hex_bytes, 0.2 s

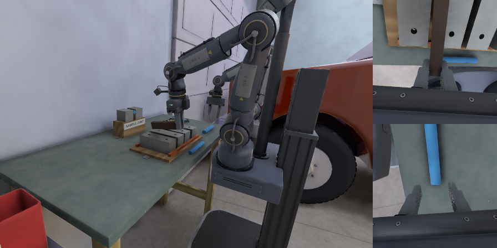R 194 262 1167, -7 99 -14, -89 0 45, 47. L -11 218 750, 14 98 12, 41 -16 90, 17. Base. Camera 1167, 2 27 96, 100 -7 0

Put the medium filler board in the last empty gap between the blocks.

80080080080080080093A8018088577FB7FC81CE69800800800
